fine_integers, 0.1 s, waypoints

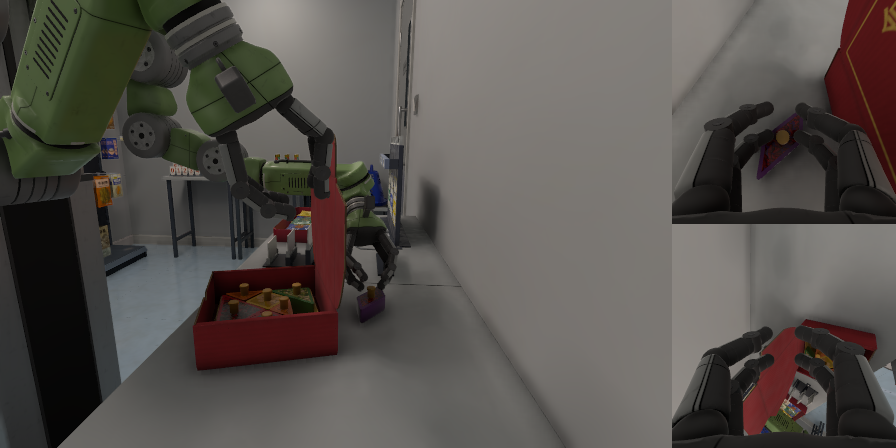R 540 -210 1029, 37 38 -85, -80 -33 -50, 24, tips 18 -20 146, 18 20 147, -18 20 147, -18 -20 146. L 596 64 829, 26 -71 -65, -94 -34 0, 23, tips 18 20 146, 18 -20 147, -18 -20 146, -18 20 146. Base. Camera 654 -579 1083, -19 96 -23, 98 20 1
54042,-21009,102907,-21933,13815,-1631,2379,1843,-1975,14629,1842,2004,14672,-1842,2047,14650,-1842,-2030,14645,59621,6382,82909,20371,-14296,9371,2347,1842,1983,14625,1842,-1964,14684,-1842,-2017,14647,-1842,2039,14626,0,0,0

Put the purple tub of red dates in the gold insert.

54076,-21018,102888,-21938,13815,-1633,2385,1843,-1982,14628,1842,1990,14592,-1842,2059,14712,-1842,-2039,14641,59646,6474,82162,20385,-14305,9395,2343,1842,1992,14624,1842,-1949,14634,-1842,-1956,14591,-1842,2006,14616,-25,41,-5
